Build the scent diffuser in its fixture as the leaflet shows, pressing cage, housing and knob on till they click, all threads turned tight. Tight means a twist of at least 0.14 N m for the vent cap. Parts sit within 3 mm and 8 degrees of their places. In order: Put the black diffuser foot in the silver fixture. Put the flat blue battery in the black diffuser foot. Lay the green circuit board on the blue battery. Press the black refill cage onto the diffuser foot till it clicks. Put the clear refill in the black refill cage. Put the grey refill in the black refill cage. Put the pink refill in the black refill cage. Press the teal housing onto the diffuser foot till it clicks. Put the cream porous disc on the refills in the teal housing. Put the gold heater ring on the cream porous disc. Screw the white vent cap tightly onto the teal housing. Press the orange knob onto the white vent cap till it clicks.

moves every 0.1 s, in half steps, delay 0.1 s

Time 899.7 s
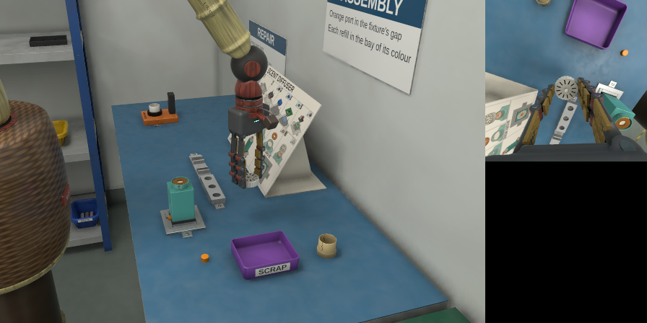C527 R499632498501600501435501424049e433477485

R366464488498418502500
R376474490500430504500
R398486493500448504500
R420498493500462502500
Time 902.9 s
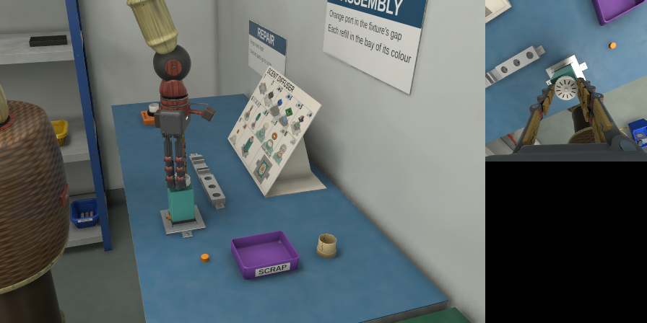C527 R463633495500600500478500403049e420469486

R498502498502600500500
R498502498502608500500
R498502498502612500500
R498502498500614500500
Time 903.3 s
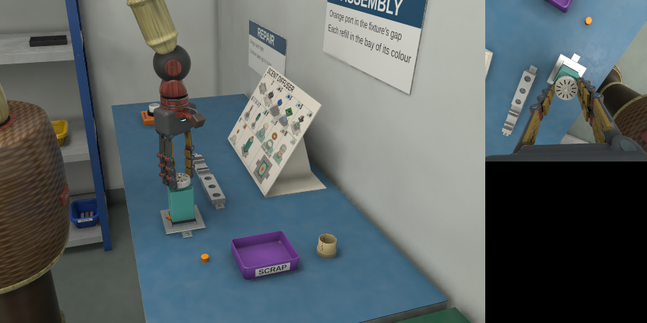C527 R463633495500600500420500440049e420469486

R498502498500614500500
R498502498502614500500
R498502498502614500500
R498502498502614500500
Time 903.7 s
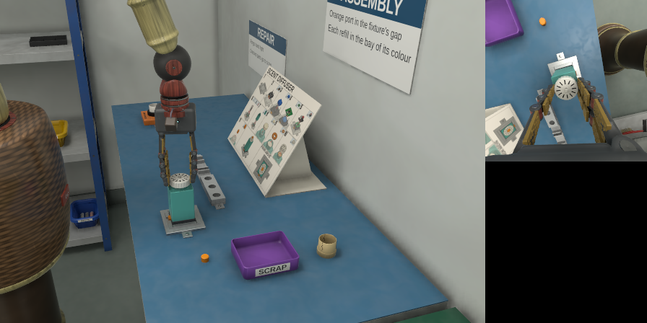C527 R463633495500600500401500513049e420469486

R498502498500614500500
R498502498502614500500
R498502498502614500500
R498502498502614500500
